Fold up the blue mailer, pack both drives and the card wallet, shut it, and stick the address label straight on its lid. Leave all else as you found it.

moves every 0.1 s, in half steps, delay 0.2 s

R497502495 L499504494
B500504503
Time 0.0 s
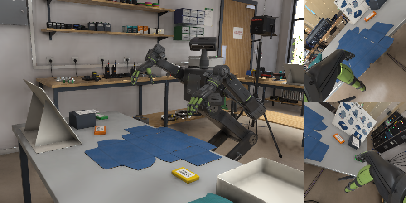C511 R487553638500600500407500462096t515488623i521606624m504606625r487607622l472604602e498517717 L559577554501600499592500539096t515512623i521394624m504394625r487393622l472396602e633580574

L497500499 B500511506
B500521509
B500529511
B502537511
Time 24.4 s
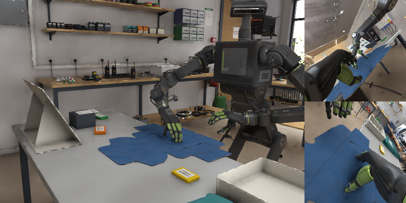C511 R526606548499600499559500419096t515487623i521606624m505605624r487607622l472604602e525547637 L578594548428569505569572495049t515485624i521421626m504421625r488420622l473419609e702565539

Rm497503503 L495500496
Rm497504502 L494502494
Rm497504502
Rt500501500
Rm497505502
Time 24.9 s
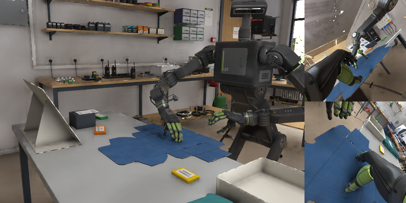C511 R526606548499600498559499419096t515487623i521606624m505605625r487607622l472604602e525547637 L577594548428569505569572495049t515485624i521421626m504421625r488420622l473419609e702565539

hold
L497514499501500502500
Rm496505501 L497534499501498506500e498538584
L498548501501494509500e492548618
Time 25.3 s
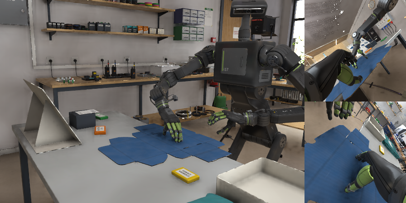C511 R526606548499600498559499419096t515488623i521606624m505605625r487607622l472604602e525547637 L577594548428569505569572495049t515485624i521421626m504421625r488420622l473419609e702565539

Rm496506501 L499552503501494509500e483540611
L489534493500494507500e477526569
L477514481501492502500e477518520
Rt501500500m497506501 L469500474500490500500
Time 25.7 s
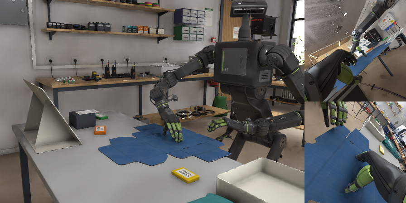C511 R526606548499600498559499419096t515488623i521606624m504606625r487607622l472604602e525547637 L577604549424564503564576498049t515485624i521421626m504421625r488420622l473419609e700574560

L469498474501490497500
Rt501501500 L473488481501494490500
L479470491502496483500
Rt501502500 L484458496501494478500
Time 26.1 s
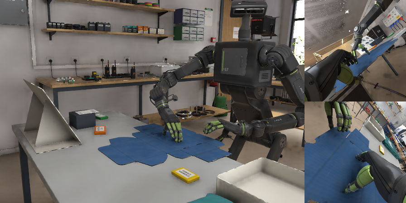C511 R526606548499600498559499419096t515488623i521606624m504606626r487607622l472604602e525547637 L571604545424565498565576502050t516486624i521421626m504421625r488420622l473419609e695577561

L484458493503492473500t499496500e460426325
Rt501503500m496507500 L481466488504492467500t500494500e438432360
R500532504t500502501 L478474485504492463500t500492500e429448396
Rt500503501m498501501 L476476482503492461500t500491500
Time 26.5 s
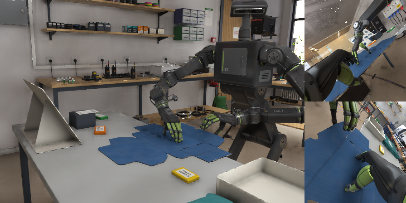C511 R526606548499600498559499419096t516489623i521606624m503610625r487607622l472604602e525547637 L568596543436577495577564507055t515491624i521421626m504421625r488420622l473419609e690566527

Rm498500501 L469476478503490466500t500491500
Rm499499501 L462478474504484470500t499491499
Rt500502500m499498501 L456480468505480472500t499491499
Rm499497502 L451482463506476474500
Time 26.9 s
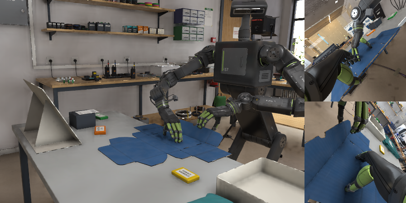C511 R526606548498600499559500419096t516490623i521606624m503611625r487607622l472604602e525547637 L563592540459591494590542515052t516488625i521421626m504421625r488420622l473418609e675558510

L449488460504472484500t499491499
Rm500496503 L450498457500468493500
Rt499503501m500495503 L450510457499472498500t499491499
Rm500494503 L451520459501480502500e460514514
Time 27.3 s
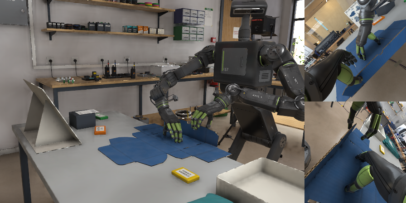C511 R526606548498600499559500419096t516490623i521606624m503611624r487607622l472604602e525547637 L555590533476597491591526534051t516487624i521421626m504421625r488420622l473418609e658560509

Rm500493503 L483510478e490504503
Rm500492503 L523492503499500503500t499493500e523496496
Rm500492503 L548492503504506507500
Rt498503500m500491503 L552504486512506514500
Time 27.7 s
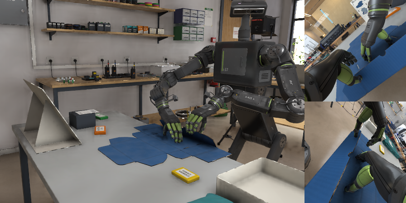C511 R526606547499600499558500419096t516489623i521606624m503610624r487607622l472604602e525547637 L550592528478597489586525544047t515483624i521421626m504421625r488420622l473418609e651562511

Rm500490503 L550516471517506518500t498499500
L545522465516510521500t498500500
Rm501489504 L527518463508512518500t498501500
Rt498504501 L503512466499514514500t499502500
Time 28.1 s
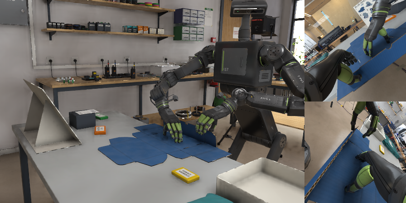C511 R526606547498600499558500419096t516489622i521606624m503610624r487607622l472604602e525547637 L561593525468595498586530541044t515481624i521421626m504421625r488420622l473418609e667557508

Rm501489503 L474502478498518508500t499502500
Rt499503501m501489503 L454490492500522500500t499501500
L448480507501526495500t500501500
Rm501489503 L452474521502528492500
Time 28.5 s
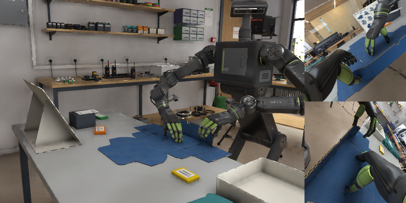C511 R526606547499600499558500419096t515490623i521606624m504608625r487607622l472604602e525547637 L560594520460592504588537531049t514485624i521421626m504421625r488420622l473418609e675552506

L461472532503526489500t501498500
Rt499503500m500488503 L468474544503522485500
L475482553503514489500t502497500e449492492
L482490557e463510503
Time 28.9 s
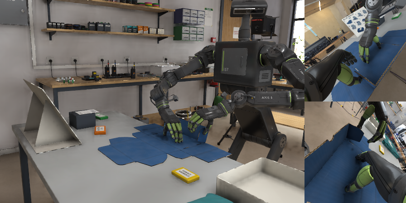C511 R526606547499600499558500419096t515490623i521606624m504608625r487607622l472604602e525547637 L551589525469594513595530513051t513487624i521421626m504421625r488420622l473418609e663545500

L489478541
Rm500487504 L494456517t502498500
L498444501t502499500
L500444500499500498500t502500500
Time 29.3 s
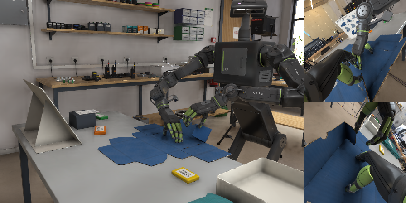C511 R526606547499600499558500419096t515490622i521606624m504608625r487607622l472604602e525547637 L548584535472595515596526510049t514485624i521421626m504421625r488420622l473418609e655545499

Rt500502501 L500462500t500501500
Rm500486503
Lt499501500
hold
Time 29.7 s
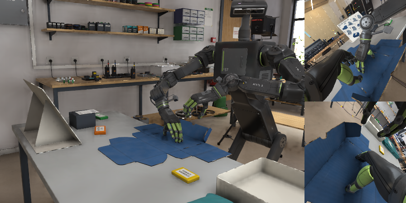C511 R526606547499600498558499419096t515490623i521606624m504608625r487607622l472604602e525547637 L548575535473595514596526510049t516485624i521421626m504421625r488420622l473418609e653541497

hold
hold
Rm501486503
L498500501
Rt501502500
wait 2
Rt501503501
hold
R498524517 L499500503500498500500t500507500i500493500m500493500r500494500l500493500
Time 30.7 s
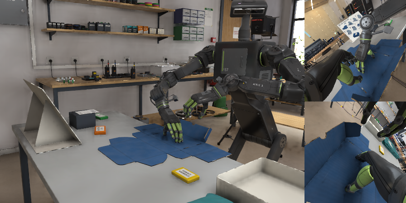C511 R526606547499600498559499419096t515490622i521606624m504607625r487607622l472604602e525547637 L548575535473595514596526510049t515485624i521421626m504421625r488420622l473418609e653541497

R494492526 L498502504501496497500t500515500i500486500m500486500r500486500l500489499
R485458538t500513503i500494501m500485501r500493500l500495503 L494504506500492496500t500513500m500487500
R471434546508502502500t499517502i500488501m500490499r500488500l500491505e471458533 L493502508497492495500l500495499
R464430550505506497500t499514501i500486501m500493498r500488500l500491504 L497502511497492495500l500497499
R466456540506514487500i500488500m500490499r500488500l501490504 L498504508498492497500
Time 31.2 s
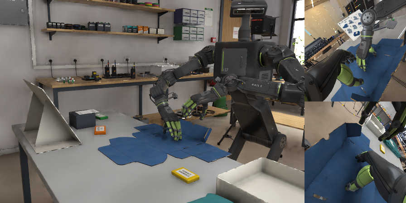C511 R525603551498600502558503419090t516495624i521604625m504595628r488605622l472603603e523545640 L547576535474596514596524513073t515497625i521409626m504409625r488408622l473408608e652542497

R469482522509524479500t500506499i500489500m500488499r500488500l501492503 L498506508500492496500
R469494513511528475500t500507500i500489500m500488500r500488500l500484502 L497506506499490494500
R470496512509528476500t500508500i500489500m500488500r500488500l500486501 L496504505497490495500
R473494513508526477500t500509500i500488500m500488500r500488500l500490499 L497504506498492497500
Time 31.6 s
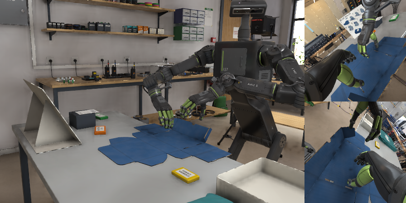C511 R517593559507600506549502413061t515509625i521587626m504583625r488588622l473591608e520540647 L547577537477597511596521519077t515500624i521407626m504407625r488406622l473405607e649544499

R475494517508526474500t500508500i500488500m500495500r500488500l500491499 L497504506500492496500
R474494515508528474500t500510500i500494500m500495500r500495500l500496500 L497504506499492494500
R476496514508528477500t500504500i500495500r500495500l500495500 L496504505497492495500
R476494514508528477500i500499500m500499500r500497500 L497506506497492495500
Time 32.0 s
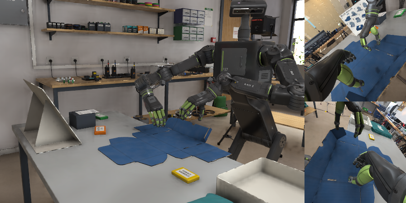C511 R512592562527596510531501405036t515520625i521572626m504570625r488573622l473575609e520540647 L546579537480598509595517525078t515500624i521407626m504407625r488406622l473405607e645546500

R476494514509528476500t501517495i500489497m500495498r500497500 L497506506500490496500
R477494513509528476500t500502500i500499500m500499500l500499500 L497504506500490496500
R479494512507528475500t500499500 L497504506499492494500
R477494513507528475500 L497504506497492495500
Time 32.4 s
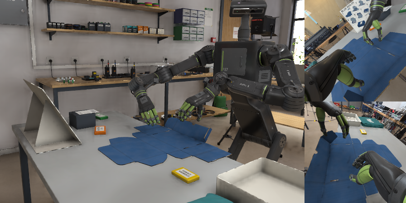C511 R507591564546588507510503401024t515528624i521566625m504567625r488568622l472570609e520540647 L545580538483598507594514531078t515500624i521407626m504407625r488406622l473405607e641547502

R477496513508526477500 L497504506498492497500
R480496514509526476500 L496504505500492496500
R482496513509528476500 L496506505499492494500
R481494511508528477500 L497504506499490494500
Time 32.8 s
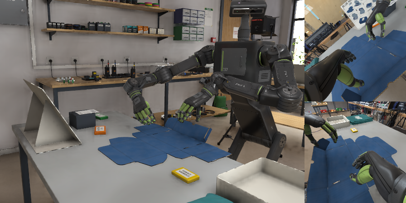C511 R502589567562578501490509401025t515527624i521567626m504566625r488568622l472570609e520541648 L544581539486599505592511537078t515500624i521407626m504407625r488406622l473405607e637549504

R480494514508528477500e496498505 L497504506498490497500
R480494514508528474500e496496505 L498504504498492497500
R480496514507528475500e496498505 L499504505499492494500
R482496513508526477500e500502504 L496504505499492494500
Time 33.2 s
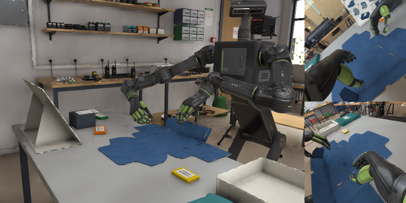C511 R498588569575566491471519406025t515527624i521567626m504566625r488568622l472570609e520541649 L543583540490599503590508544078t515500624i521407626m504407625r488406622l473405607e632550506

R480496514509526476500e502502503 L496504505498492497500
R482496513509528476500e500504507 L498506504498492497500
R480496514508528477500e499502510 L499504505500492496500
R480496514507528475500 L499504505499490494500
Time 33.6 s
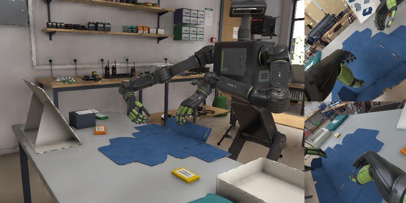C511 R494587571582552478457531415025t515527624i521567626m504566625r488568622l472570609e519541651 L542584541494600502587505549078t515500624i521407626m504407625r488406622l473405607e628551508

R480496514507528475500 L496504505499490494500
R480496514508528477500 L496504505498492497500
R480496514509526476500 L497506506498492497500
R478496515509526476500 L495510507
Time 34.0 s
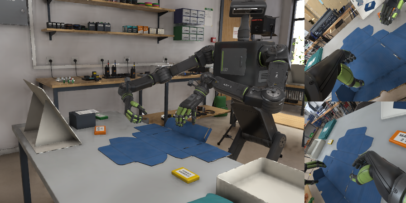C511 R489586573584539462447545428025t515527624i521567626m504566625r488568622l472570609e519542655 L541586542498600501583501555078t515500624i521407626m504407625r488406622l473405607e624552511

R476496514508528477500 L492514509499498498500
R477498516508528477500 L488518511
R478498515507528475500 L486520512
R477498516507528475500 L486520512
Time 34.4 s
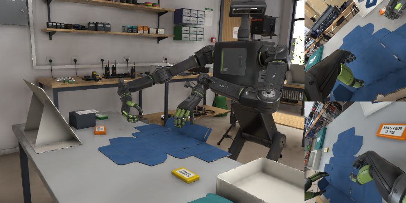C511 R483586576580527447443559443025t515527624i521567626m504566625r488568622l472570609e519542658 L539588544500600500581500558078t515500624i521407626m504407625r488406622l473405607e621553513

R477498516508526477500 L488518511e487502510
R475498517509528476500 L488518511
R472498516509528476500 L488518511
R472498516508526477500 L488520511
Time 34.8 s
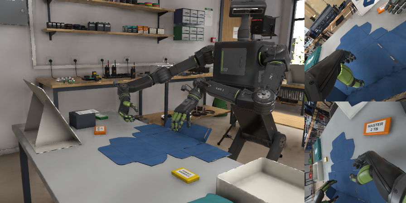C511 R477586579571516432444572459025t515527624i521567626m504566625r488568622l472570609e520542662 L536593547500600499581500558078t515500624i521407626m504407625r488406622l473405607e618554516

R474498515506524478500 L488518511
R487498510504516486500 L494510506
R499496503
hold
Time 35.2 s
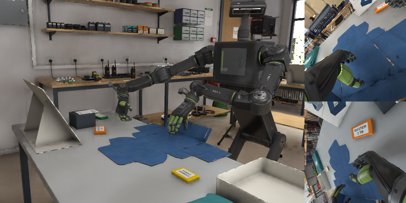C511 R470586582558509419452584474025t515527624i521567626m504566625r488568622l472570609e519542663 L533598549500600499581500558078t515500624i521407626m504407625r488406622l473405607e616556519

hold
hold
hold
L504496500
R505496497 L507496500
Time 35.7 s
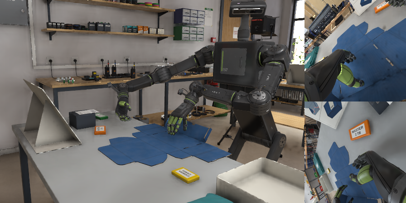C511 R469586582556508418453585476025t515527624i521567626m504566625r488568622l472570609e519542664 L532598550500600499581500558078t515500624i521407626m504407625r488406622l473405607e616556519

hold
R504496500
hold
hold
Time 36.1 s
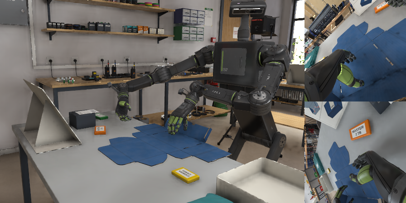C511 R470585582556508418452585476025t515527624i521567626m504566625r488568622l472570609e519542664 L533598550500600499581500558078t515500624i521407626m504407625r488406622l473405607e616556519

L502512499
L502528496
L504530495499500503500
L505524497496500509500
L507510500489500518500
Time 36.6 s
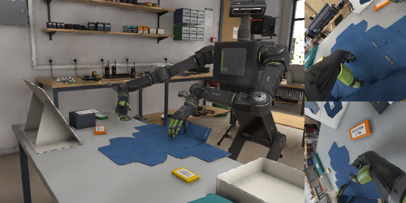C511 R469586582556508418453585476025t515527624i521567626m504566625r488568622l472570609e519542664 L533602549500600499581500558078t515500624i521407626m504407625r488406622l473405607e617557520

L509500504483500523500
L510498506482500524500e516510500
R503500498 L510498506482500524500e514510501
R510508490 L510498506483500523500e514512504
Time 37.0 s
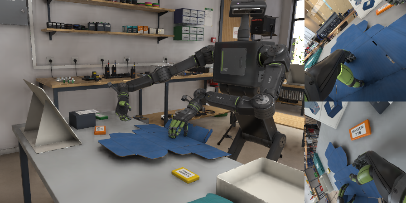C511 R470585582556508418452585476025t515527624i521567626m504566625r488568622l472570609e519542664 L533604549487599491580516557078t515500624i521407626m504407625r488406622l473405607e621560520

R517516481 L509498504484500521500
R521520476 L509498504486500520500
R522518474 L508500502488500519500
R535508457e502504496 L505500501491500512500
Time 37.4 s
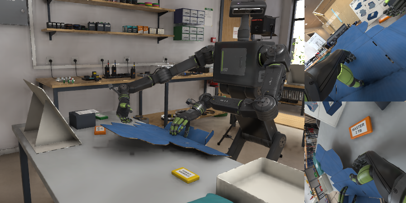C511 R472588579557508418452585476025t515527624i521567626m504566625r488568622l472570609e520543663 L534603550471593479576536554077t515499624i521407626m504407625r488406622l473405607e624563520

R547498441
R552494433 Lt501501500
R553496432
R553496432
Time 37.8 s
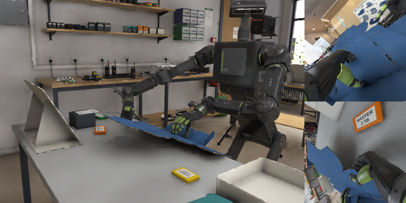C511 R479590569557508418452585476025t515527624i521567626m504566625r488568622l472570609e521545662 L535602550465590475573543552077t515499624i521407626m504407625r488406622l473405607e625564521

R551494436t500496500i500504500m500504500r500504500l500504500 L502500499500500500500
R533494461499498503500 L501500497505500493500
R514496488500496504500 L498500497510500485500
R503498501500496504500 L495500496513500483500
